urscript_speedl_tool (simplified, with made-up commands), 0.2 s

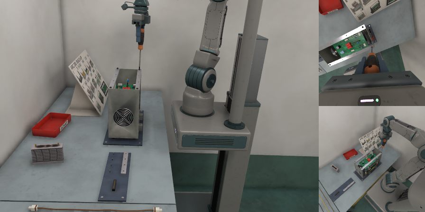R -82 235 1434, 0 100 0, 28 1 96, 33. Base. Camera 639, 2 38 93, 100 -6 0

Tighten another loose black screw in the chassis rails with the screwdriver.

speedl(in_tool([-0.001, 0.003, -0.002, -0.01, -0.02, 1.88]), a=5)
rq_move(202)
set_base([0.000, 0.000, 0.00])
